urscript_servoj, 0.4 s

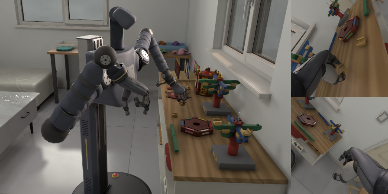R joints 8 70 44 121 103 -108 -4, 340 -401 332, 1 -1 -100, 82 57 0, 29, tips 15 16 125, 15 77 126, 7 43 74, -10 40 66, -22 39 59. L joints 37 117 -93 127 72 15 -20, 304 448 53, 33 13 -94, -80 57 -20, 17, tips 15 -22 124, 15 -66 125, 6 -44 70, -10 -40 62, -21 -39 56. Torso joints 619. Base. Camera 674 -1157 694, -35 87 -35, 92 38 3
servoj([0.1461, 1.2164, 0.7664, 2.1135, 1.7892, -1.8835, -0.0667]) # right
rq_move(178) # right
set_thumb([0.015, 0.016, 0.125]) # right
set_index([0.015, 0.077, 0.126]) # right
set_middle([0.007, 0.043, 0.074]) # right
set_ring([-0.010, 0.040, 0.066]) # right
set_little([-0.022, 0.039, 0.059]) # right
servoj([0.6462, 2.0384, -1.6232, 2.2113, 1.2550, 0.2660, -0.3461]) # left
rq_move(209) # left
set_thumb([0.015, -0.022, 0.124]) # left
set_index([0.015, -0.066, 0.125]) # left
set_middle([0.006, -0.044, 0.070]) # left
set_ring([-0.010, -0.040, 0.062]) # left
set_little([-0.021, -0.039, 0.056]) # left
set_torso([0.619])
set_base([0.000, 0.000, 0.0000])

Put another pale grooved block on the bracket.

servoj([0.1464, 1.2151, 0.7685, 2.1132, 1.7897, -1.8853, -0.0670]) # right
set_little([-0.021, 0.040, 0.059]) # right
servoj([0.9350, 2.0017, -1.6647, 2.2813, 1.3652, -0.0020, -0.4457]) # left
rq_move(249) # left
set_thumb([0.015, -0.028, 0.123]) # left
set_index([0.016, -0.061, 0.124]) # left
set_middle([0.006, -0.044, 0.067]) # left
set_ring([-0.010, -0.041, 0.060]) # left
set_little([-0.021, -0.040, 0.054]) # left
set_base([0.000, 0.000, 0.0002])
